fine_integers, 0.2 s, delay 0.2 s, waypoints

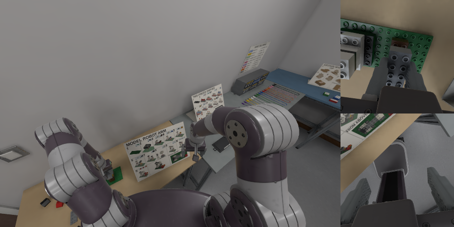R 325 -128 268, 0 0 -100, 0 -100 0, 94. L 296 403 74, 0 1 -100, 47 -88 0, 31. Base. Camera 24 1 875, 72 -1 -69, -1 -100 0
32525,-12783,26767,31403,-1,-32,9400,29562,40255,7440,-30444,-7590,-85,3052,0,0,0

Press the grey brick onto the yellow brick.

32533,-12774,26770,31413,-1,-18,9400,29624,40255,6466,-30585,-7478,-180,2249,47,-86,-8
